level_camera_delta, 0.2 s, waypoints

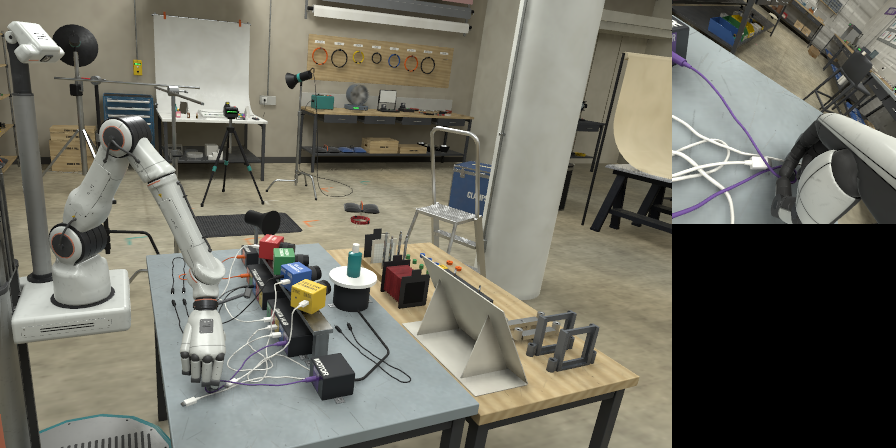R -258 832 1122, 0 100 0, 22 0 -98, 0, tips 24 57 156, 26 76 158, 9 61 105, -14 57 94, -31 55 84. Base. Camera 836, 2 31 95, 100 -8 0

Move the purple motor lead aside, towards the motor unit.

R500498500t503521488i504480487m500500496r500500496l501501496 B500500500
